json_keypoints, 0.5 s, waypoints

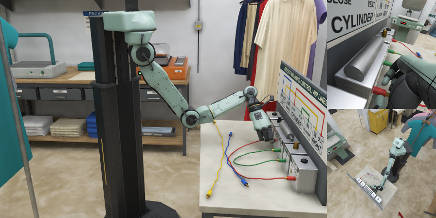R 569 395 41, 32 20 -93, 54 -84 0, 14, tips 22 33 129, 23 79 130, 8 52 88, -14 50 77. Base. Camera 1097 -962 707, -64 69 -34, 74 67 -2
{"arm": {"points": [530.8, 371.2, 152.1, 560.3, 409.6, 41.0, 578.3, 381.2, 41.1], "thumb": [21.7, 33.1, 128.6], "index": [23.1, 79.4, 130.0], "middle": [8.0, 52.2, 87.9], "ring": [-13.6, 49.5, 76.7]}, "base": [0.0, 0.0, 0.000]}

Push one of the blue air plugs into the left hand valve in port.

{"arm": {"points": [502.8, 361.3, 171.5, 514.7, 400.1, 57.4, 542.0, 380.9, 58.6], "thumb": [21.8, 33.4, 128.6], "index": [22.9, 79.7, 130.1], "middle": [8.0, 52.3, 89.1], "ring": [-13.6, 48.5, 79.6]}}
